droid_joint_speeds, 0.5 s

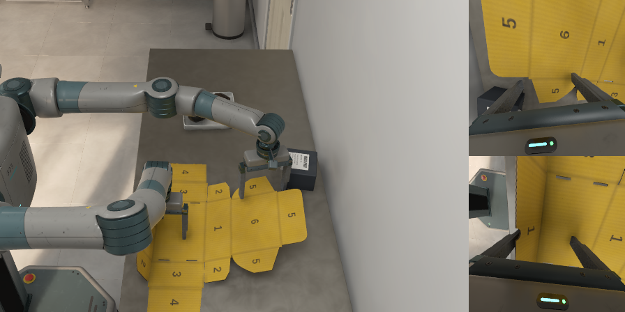R joints 109 16 -118 113 -80 63 0, 503 -29 16, -1 0 -100, 100 -1 -1, 127. L joints 93 5 -95 33 96 -90 -47, 813 108 68, 0 0 -100, -97 -26 0, 128. Torso joints 639. Base. Camera 658 -1040 1316, 4 72 -69, 100 -1 4

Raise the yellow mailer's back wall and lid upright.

[0.00, 0.00, 0.00, 0.00, 0.00, 0.00, 0.00, 0.00, -0.01, 0.09, 0.00, 0.22, -0.01, 0.03, 0.13, 0.00, -0.001, 0.000, 0.000, 0.000]
